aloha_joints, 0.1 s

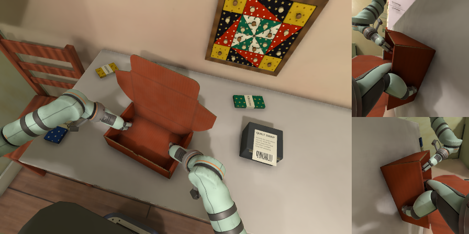R joints 21 36 -27 119 63 -72 -29, 454 -115 32, 54 -4 -84, 9 100 2, 18, tips 12 27 103, 17 59 105, 3 57 105. L joints 26 35 -27 112 72 -75 -40, 474 122 22, 54 3 -84, 4 100 5, 4, tips 10 -34 103, 18 -50 104, 4 -50 105. Torso joints 255. Base. Camera 189 -165 659, 52 16 -84, 39 -92 6
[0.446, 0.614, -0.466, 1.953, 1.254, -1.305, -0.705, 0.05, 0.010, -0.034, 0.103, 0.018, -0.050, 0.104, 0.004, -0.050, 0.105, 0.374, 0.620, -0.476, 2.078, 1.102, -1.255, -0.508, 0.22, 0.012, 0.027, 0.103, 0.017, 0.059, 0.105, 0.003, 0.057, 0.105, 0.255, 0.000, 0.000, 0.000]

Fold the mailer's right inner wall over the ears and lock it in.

[0.444, 0.615, -0.464, 1.951, 1.254, -1.302, -0.711, 0.00, 0.015, -0.057, 0.091, 0.018, -0.039, 0.100, 0.004, -0.039, 0.100, 0.371, 0.629, -0.470, 2.077, 1.108, -1.252, -0.512, 0.03, 0.015, 0.049, 0.095, 0.017, 0.042, 0.100, 0.004, 0.044, 0.100, 0.255, 0.000, 0.000, 0.000]
